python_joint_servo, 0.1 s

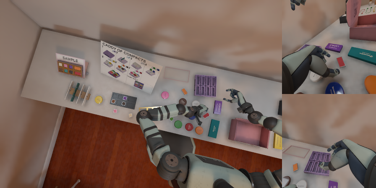R joints 129 37 27 124 1 26 -1, 508 -94 235, 10 66 -75, 99 -16 -1, 28, tips 13 11 104, 13 68 105, 5 36 63, -8 34 55. L joints 47 38 103 111 33 23 -73, 379 -35 72, -29 -45 -84, -83 56 -2, 32, tips 12 -8 104, 12 -70 105, 5 -36 62, -9 -34 55. Torso joints 825. Base. Camera 278 388 1239, 12 3 -99, 22 -98 -1
right.servo_j([2.243, 0.645, 0.469, 2.160, 0.018, 0.453, -0.019])
right.gripper.move(0.028)
right.move_thumb(0.013, 0.011, 0.104)
right.move_index(0.013, 0.068, 0.105)
right.move_middle(0.005, 0.036, 0.063)
right.move_ring(-0.008, 0.034, 0.055)
left.servo_j([0.825, 0.661, 1.790, 1.945, 0.578, 0.399, -1.277])
left.gripper.move(0.032)
left.move_thumb(0.012, -0.008, 0.104)
left.move_index(0.012, -0.070, 0.105)
left.move_middle(0.005, -0.036, 0.062)
left.move_ring(-0.009, -0.034, 0.055)
torso.move(0.825)
base.move(0.000, 0.000, 0.000)

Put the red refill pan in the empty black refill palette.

right.servo_j([2.244, 0.646, 0.469, 2.162, 0.018, 0.454, -0.019])
right.move_index(0.013, 0.067, 0.105)
left.servo_j([0.861, 0.578, 1.747, 1.871, 0.608, 0.357, -1.342])
left.gripper.move(0.035)
left.move_thumb(0.012, -0.007, 0.104)
left.move_index(0.012, -0.071, 0.105)
left.move_middle(0.005, -0.037, 0.062)
